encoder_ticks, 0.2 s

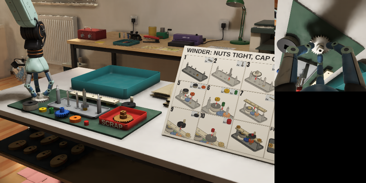R joints -22 44 91 -5 38 26, 491 209 43, 0 0 -100, 100 0 0, 38, tips 0 -27 147, 23 14 147, -23 13 146. Torso joints 276. Base. Camera -369 -826 460, 80 52 -31, 54 -84 -1
1799,2551,3083,1996,2477,2339,38,0,-27,147,23,14,147,-23,13,146,276,0,0,2048

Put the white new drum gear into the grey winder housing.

1800,2563,3081,1995,2466,2339,38,0,-27,147,23,14,147,-23,13,146,276,0,0,2048
